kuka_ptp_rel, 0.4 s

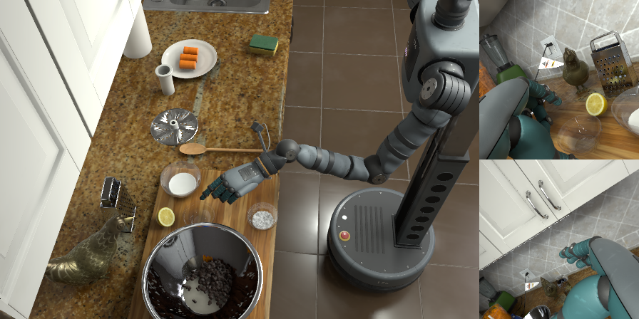R joints 110 39 -34 132 -106 89 -44, 315 -3 1488, 29 93 -23, 96 -27 13, 96, tips 15 -12 123, 21 106 124, 4 106 125, -13 107 122, -28 104 102. L joints 24 14 4 90 -22 -52 47, 604 361 1032, 55 18 -81, -59 -60 -53, 50, tips 15 -3 126, 20 -93 127, 5 -43 93, -10 -41 66, -22 -39 59. Torso joints 834. Camera 418 1030 2169, 10 -57 -82, -99 -11 -4

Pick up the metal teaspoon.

L: GRIP(71.4)
L: SET_thumb({thumb_x -0.4, thumb_y 3.7, thumb_z -0.7})
L: SET_index({index_x -2.7, index_y -4.7, index_z -1.3})
L: SET_middle({middle_x 0.3, middle_y -0.7, middle_z -7.3})
